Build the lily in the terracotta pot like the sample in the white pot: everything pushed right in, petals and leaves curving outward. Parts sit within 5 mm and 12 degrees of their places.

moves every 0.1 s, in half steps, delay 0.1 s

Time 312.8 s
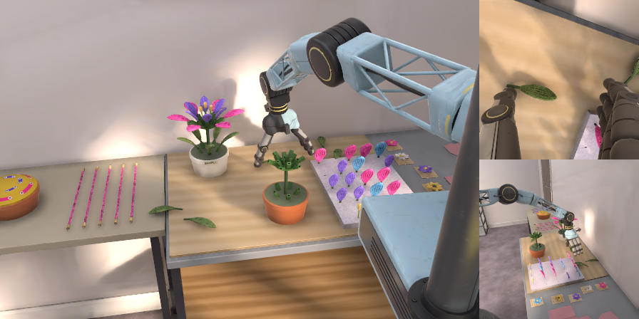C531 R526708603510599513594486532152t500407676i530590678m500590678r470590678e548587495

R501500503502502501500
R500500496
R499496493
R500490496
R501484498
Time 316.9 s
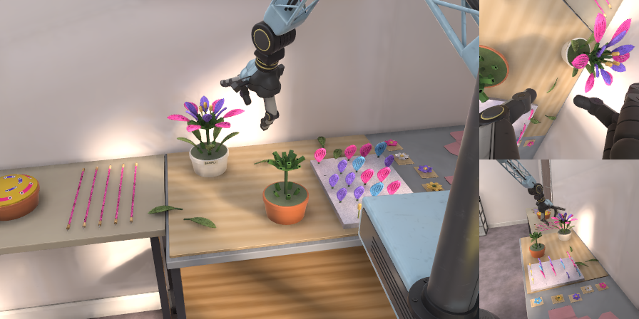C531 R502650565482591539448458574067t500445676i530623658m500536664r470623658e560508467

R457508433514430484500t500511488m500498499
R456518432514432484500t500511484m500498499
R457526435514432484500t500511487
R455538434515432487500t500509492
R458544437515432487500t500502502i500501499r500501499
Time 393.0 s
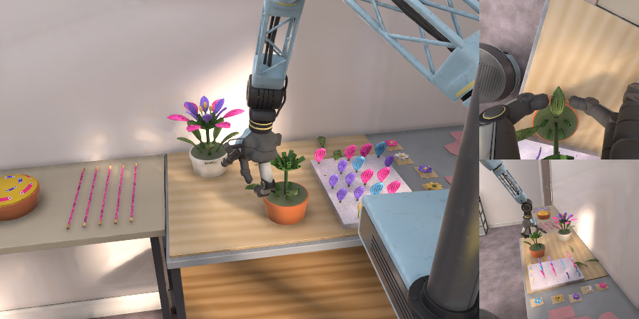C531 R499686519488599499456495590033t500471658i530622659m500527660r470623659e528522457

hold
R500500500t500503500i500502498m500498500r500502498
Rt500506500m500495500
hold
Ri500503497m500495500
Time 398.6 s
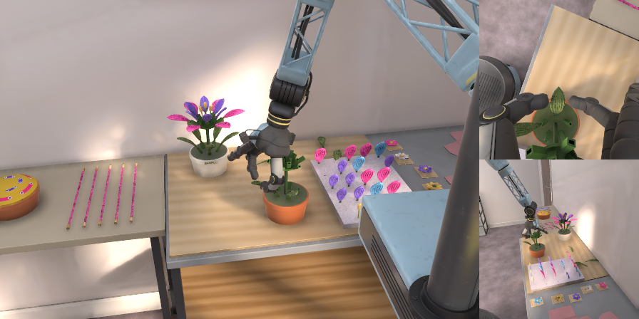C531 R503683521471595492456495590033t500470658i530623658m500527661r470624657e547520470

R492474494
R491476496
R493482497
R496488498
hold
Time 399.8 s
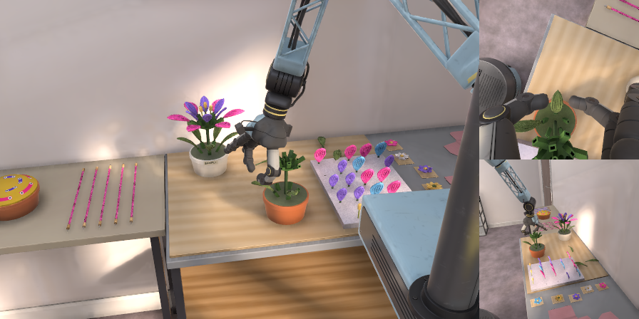C531 R501677520471595491456495590033t500470658i530623658m500527661r470624657e545515466

Re504512482
Re504512480
Re504514480
Re504516480
Re504516480
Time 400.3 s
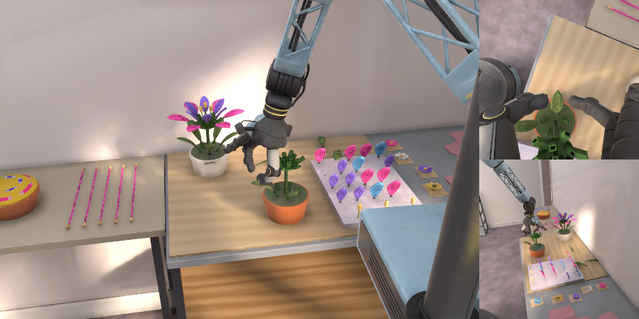C531 R501677520471595492457495590033t500470658i530623658m500527661r470624657e546518462

R502500501e504516482
R500500500e505514485
Re503514488
R500502500
R500500500
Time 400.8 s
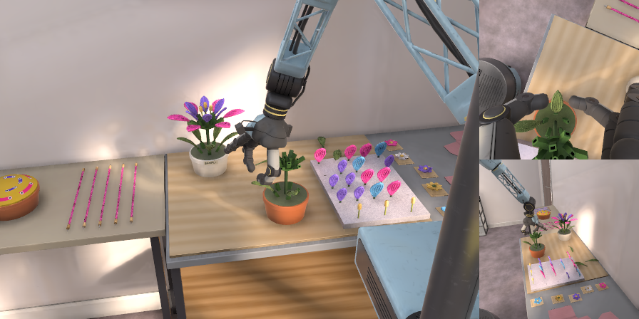C531 R501677520471595492457495590033t500470658i530623658m500527661r470624657e548522457

hold
hold
hold
R497482503506500496500t500504500m500496499
R493462506515500491500t500506500m500494499
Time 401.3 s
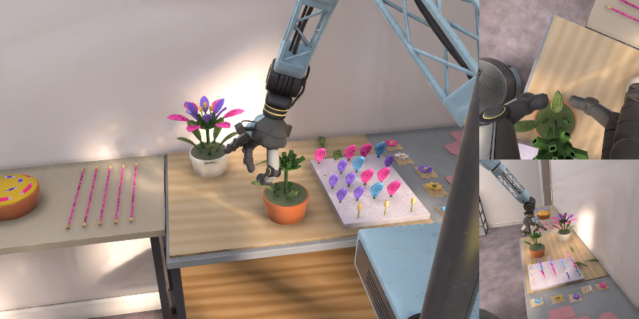C531 R501677520472596492457495590033t500470658i530623658m500527661r470624657e548522457

R492446514530502483500e481460430
R496444524543506477500t500504500m500495500e476458415
R504442545554508482500t500503500m500495500e471460413
R510442561561508492500m500495500e468470420
R514454567551506503500t500503500m500495500e489480456
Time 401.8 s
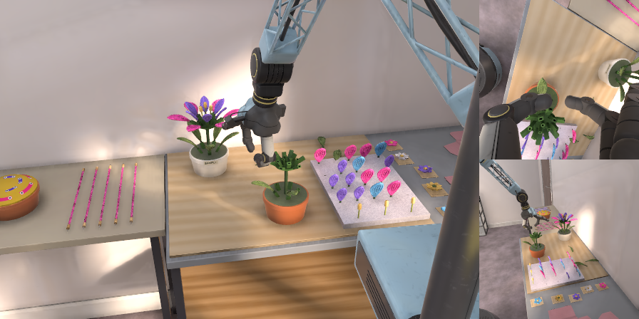C531 R501663528485596525458471586019t500476658i530623658m500519660r470624657e543513441

R516472562535504509500t500504500m500495500e520490500
R518484558526502511500t500504500m500495500
R517488551522502514500t500504499m500495500
R513490541516500514500t500504499m500495500
R512494536508498512500t500505499m500495500
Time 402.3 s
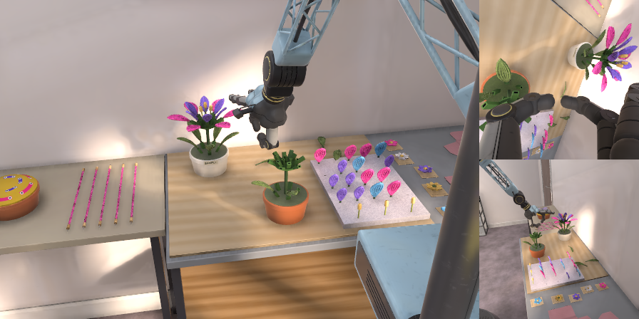C531 R505656543478583551465444576008t500481658i530623658m500512660r470624657e549510441

R510498533503498512500t500504500m500495500
R509500530501498512500t500504500
R509500528501498512500t500504500
R509500528501498512500t500505500
R510502531501498512500t500505500
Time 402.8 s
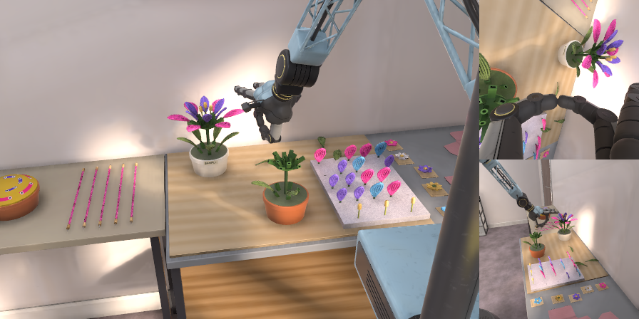C531 R507656552469579553470439573000t500486658i530623658m500507660r470624657e565511453

R510502531501498513500t500500499
R511504535496496514500t500501499i500499500m500497499r500497503
R513508541492496514500i500498501r500495504
R512512542490494513500i500498502m500497498r500494505
R512512542492494514500r500494505
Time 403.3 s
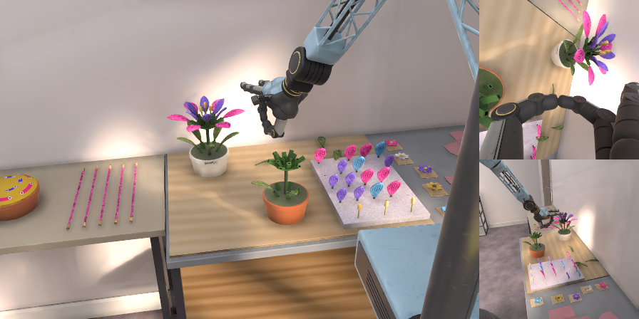C531 R509657561460577550474439575000t500487658i530618663m500507661r470621660e583516467

R514512543492494514500i500502498
R517522560482490512500r500497502
R520538579470486509500e562588573
R523550587466484502500i500502498r500499501
R518554573468484493500
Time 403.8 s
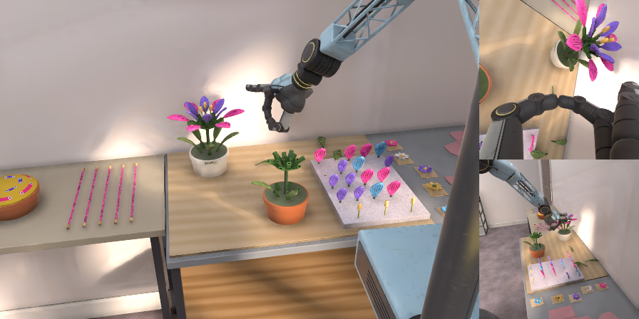C531 R513662574451580536473447581000t500487658i530616665m500507660r470616664e601531482

R512554562472486483500
R509556554476490476500
R509558550480492471500
R507558544483494469500
R503560537487496466500
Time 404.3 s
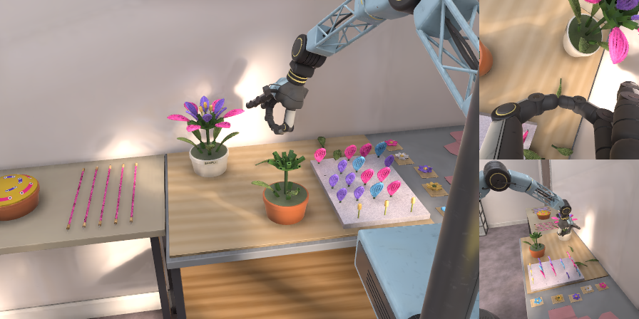C531 R517678591464593507457477587000t500487658i530614666m500507660r470616664e587554495

R503564532490498463500
R502564529493498462500
R500566524498500466500
R500570520501500472500
R501562513502498481500t500501499m500498499
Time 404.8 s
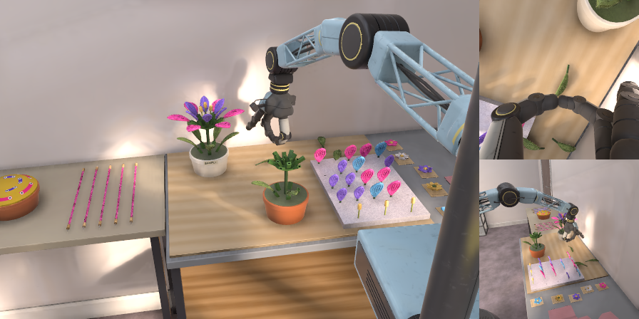C531 R519695599493600499452498588000t500487658i530614666m500507660r470616664e566583499

R499546506502496490500
R499526502
R500510500
hold
hold
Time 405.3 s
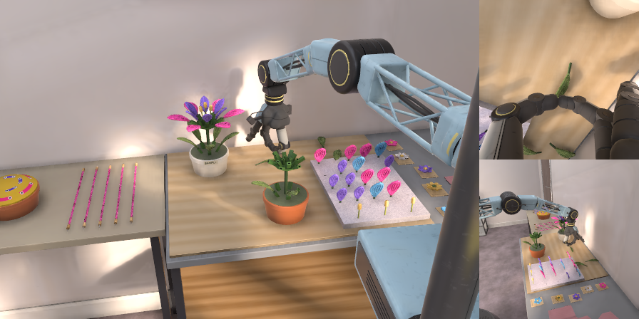C531 R519704600500600500450500587000t500487658i530614666m500507660r470616664e560596499

R500498500
hold
hold
hold
R499514506
R500528511
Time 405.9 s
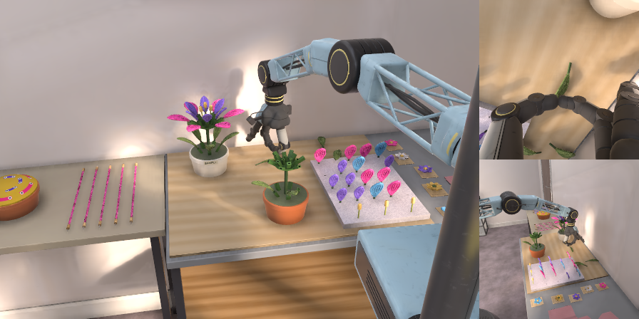C531 R519704600500600500450500587000t500487658i530614666m500507660r470616664e560596499

R499536513
R500528511
R499520506
R499516502
R502510496
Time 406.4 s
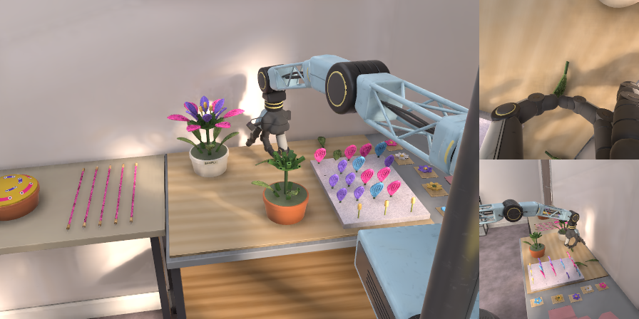C531 R518710603500600500450500587000t500487658i530614666m500507660r470616664e560609500

R501506492
R502506490
R501506492
R503502493
R503502493
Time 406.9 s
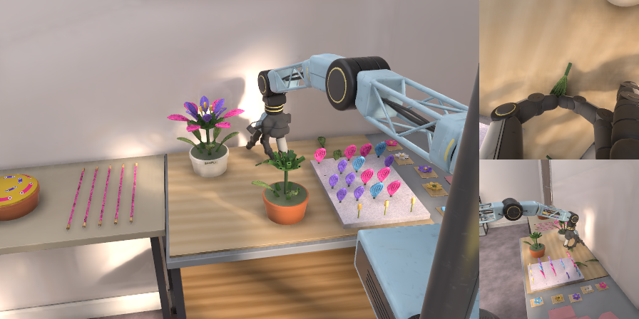C531 R519712601500600500450500587000t500487658i530614666m500507660r470616664e560606500

R501504494
hold
R500504500
hold
R500502500
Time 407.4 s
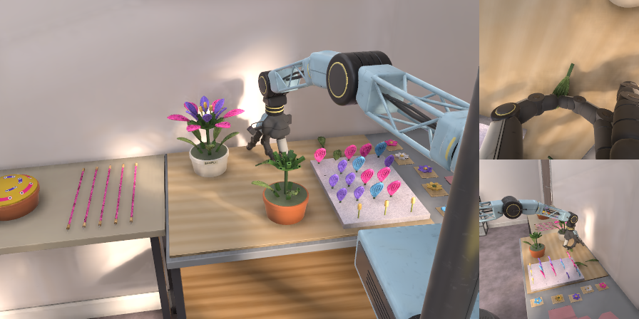C531 R519712600500600500450500587000t500487657i530614666m500507660r470616664e560603500

hold
R501498498
R501494498m500498499
R500488500
R499482502
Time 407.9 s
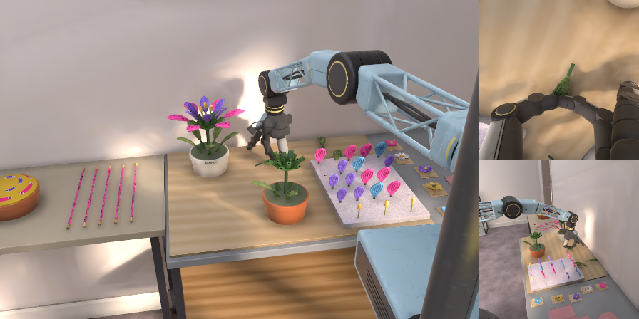C531 R519712600500600500450500587000t500487658i530614666m500507660r470616664e560603500

R500472500
R500464500
R500468500
R500480500
R500490500
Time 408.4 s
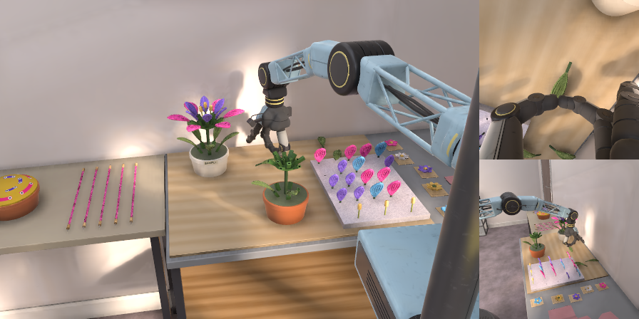C531 R519705600500600500450500587000t500487658i530614666m500507660r470616664e560597500

hold
hold
hold
R502480501502506501500t500499500i500503497m500500499r500501499
R502454501503516503500t500493501i500507494m500508500r500504497
R503428499508532508500t500486501i500508493m500518500r500508494
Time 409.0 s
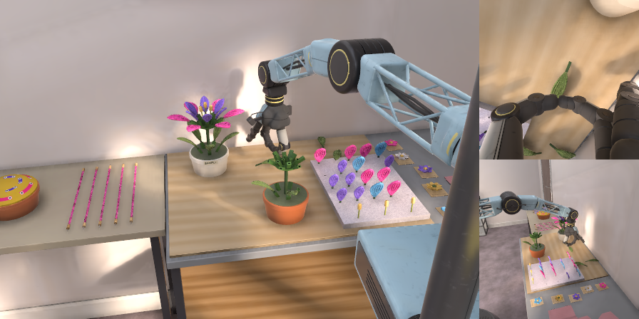C531 R519703600499600500451500587000t500487658i530614666m500507660r470616664e560595499

R503418497510548511500t500484500i500508493m500520500r500508493
R503406497509560515500i500506495e510380474
R505402498507566518500r500503497e511388470
R506404501504568521500r500505496e514400469
R507408499501568522500i500505496e515414472
